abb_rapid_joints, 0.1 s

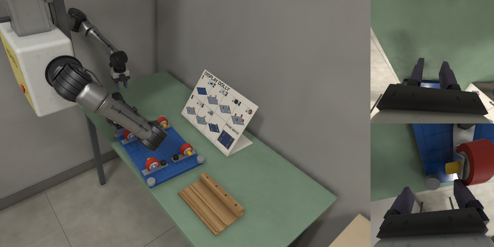R joints 41 23 -93 119 40 -92 100, 263 -26 71, 0 0 -100, -8 -100 0, 87. L joints 80 46 -113 115 70 -66 -26, 420 210 149, 0 0 -100, 98 -17 0, 36. Torso joints 485. Base. Camera -191 -1106 1052, 50 59 -63, 79 -61 6
T_ROB_R: MoveAbsJ [41.2,23.2,-92.8,118.7,39.9,-92.3,99.9], vmax, fine, tool0;
T_ROB_R: g_MoveTo 87.4;
T_ROB_L: MoveAbsJ [80.1,46.3,-113.0,115.1,69.6,-66.3,-25.5], vmax, fine, tool0;
T_ROB_L: g_MoveTo 36.0;
Set_torso [484.7];
Set_base [0.0,0.0,0.0];

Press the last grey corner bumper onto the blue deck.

T_ROB_R: MoveAbsJ [43.6,22.9,-89.4,125.0,44.4,-99.0,102.5], vmax, fine, tool0;
T_ROB_R: g_MoveTo 92.8;
